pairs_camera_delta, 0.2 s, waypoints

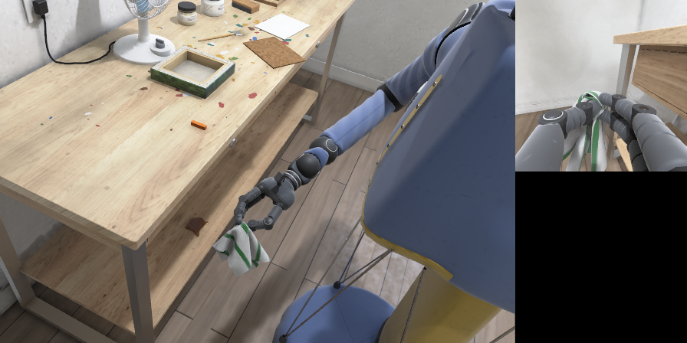R -40 139 1130, -70 59 -40, -71 -54 46, 0, tips 0 -12 176, 15 5 178, -15 5 178. Camera 1603, 12 -72 -68

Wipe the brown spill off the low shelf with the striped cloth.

position x=-15 y=+11 z=+49 rotation rx=-1.8 ry=+10.4 rz=+6.2 thumb thumb_x=+0 thumb_y=+21 thumb_z=-10 index index_x=+0 index_y=-18 index_z=-9 middle middle_x=+0 middle_y=-17 middle_z=-9
